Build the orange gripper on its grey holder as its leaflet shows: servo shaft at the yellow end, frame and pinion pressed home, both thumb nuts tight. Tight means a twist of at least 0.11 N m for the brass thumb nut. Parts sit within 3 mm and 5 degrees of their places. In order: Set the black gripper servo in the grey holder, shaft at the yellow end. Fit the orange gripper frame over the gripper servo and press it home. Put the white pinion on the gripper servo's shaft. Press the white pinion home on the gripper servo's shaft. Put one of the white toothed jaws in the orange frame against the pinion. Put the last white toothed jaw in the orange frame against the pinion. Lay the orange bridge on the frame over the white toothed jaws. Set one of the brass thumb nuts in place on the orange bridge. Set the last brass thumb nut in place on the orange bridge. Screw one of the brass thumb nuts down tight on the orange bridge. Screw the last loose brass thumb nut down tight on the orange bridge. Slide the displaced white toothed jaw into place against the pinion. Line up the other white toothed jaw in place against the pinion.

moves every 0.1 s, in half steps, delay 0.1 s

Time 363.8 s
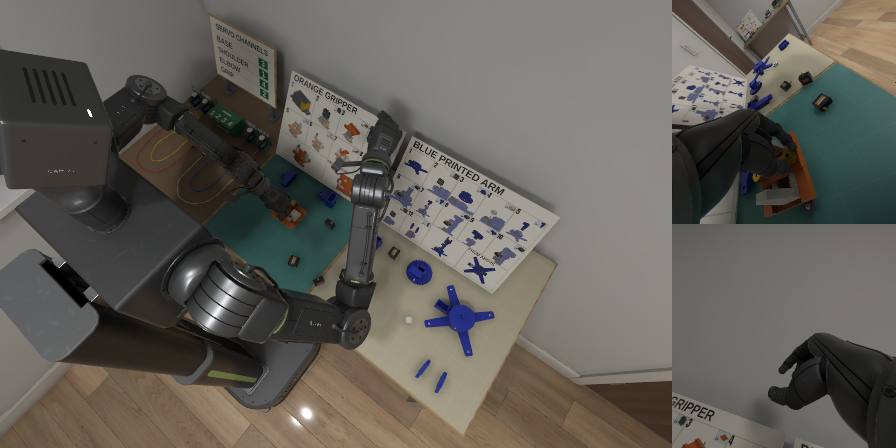C564 R518664395494554584548427550011t513523604i513556605m506536562r491533556l482534549e497699286 L448742375500600500412500548000t501471605i523452606m505463559r492466553l482467548e370665420

Lt509507500i492494500
Lt512506500i488494500
Lt510502500i491498500
Lt506496499i496504499
Lt503490498i500510498
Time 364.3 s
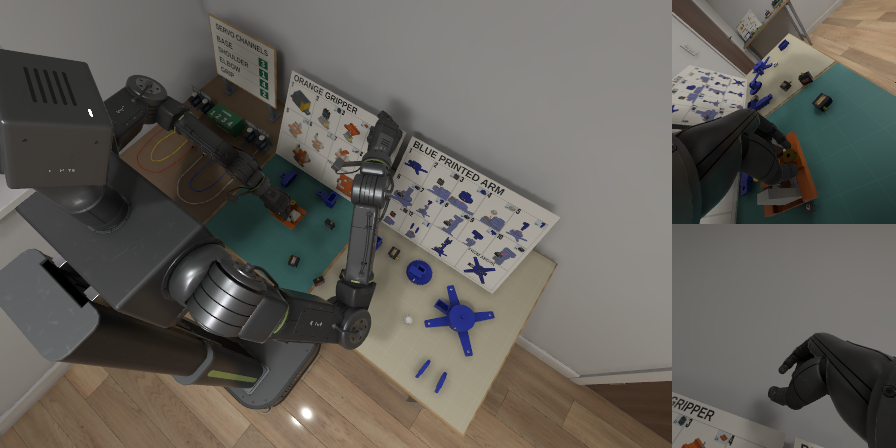C564 R518664395494554584548427550011t513523604i513556605m506536562r491533556l482534549e497699286 L448742375500600500412500548011t511478605i514445606m505463559r492466553l482467548e370665420

Lt501487497i501513497
Lt498489497i501512497
Li502511497
hold
Lt498489497i503511496
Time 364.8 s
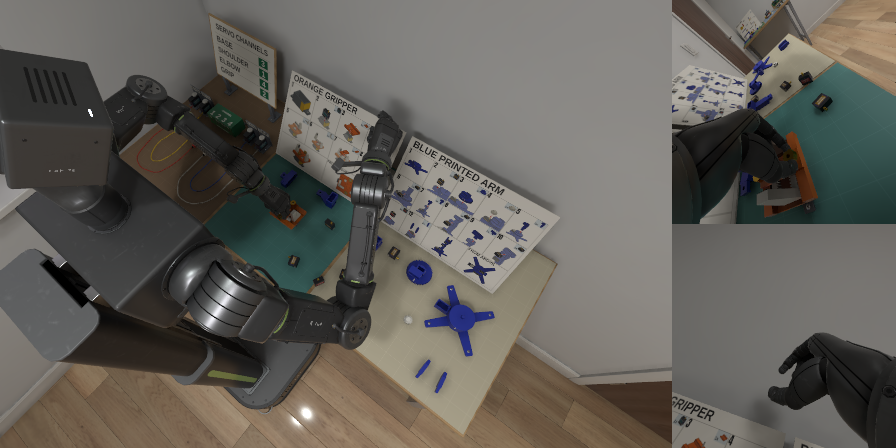C564 R518664395494554584548427550011t513523604i513556605m506536562r491533556l482534549e497699286 L448742375500600500412500548005t512473604i513449606m505463559r492466553l482467548e370665420

Lt498488497i503512496
Lt498487498i504512497
L498500499i503512497
Lt500486498
Li499512496
